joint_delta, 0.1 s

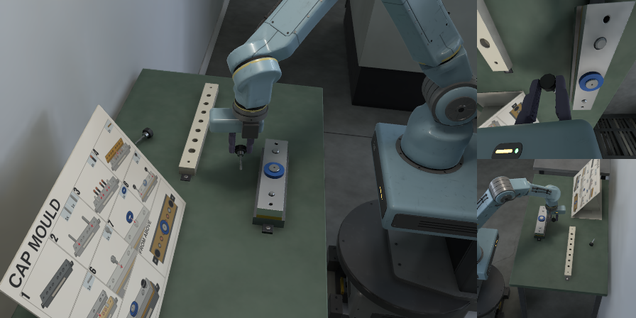R joints -5 33 31 102 -41 61 -69, 512 219 88, 1 -4 -100, -99 -16 -1, 24. Torso joints 295. Camera 470 983 724, 6 -75 -66, -99 -12 5

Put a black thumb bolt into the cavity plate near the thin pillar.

R371492445478359626493476
